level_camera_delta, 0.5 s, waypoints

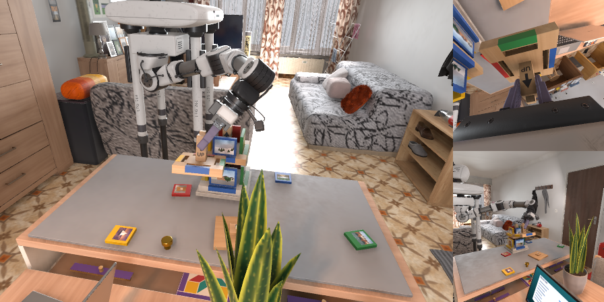R -51 316 654, -60 79 -13, -8 -22 -97, 27. Base. Camera 568, 1 46 89, 100 -3 0

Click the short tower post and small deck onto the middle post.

R549398596507506497473 B500500500
